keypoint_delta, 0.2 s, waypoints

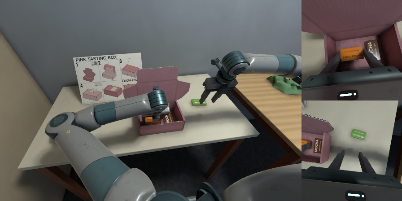R 295 486 526, -4 96 27, 99 0 15, 57. L 4 580 487, -6 90 43, 99 0 14, 89. Base. Camera 624, -1 68 74, 100 1 0

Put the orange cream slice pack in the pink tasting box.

R500500500500500500500500500 L500501500515499503486499498 B500500500
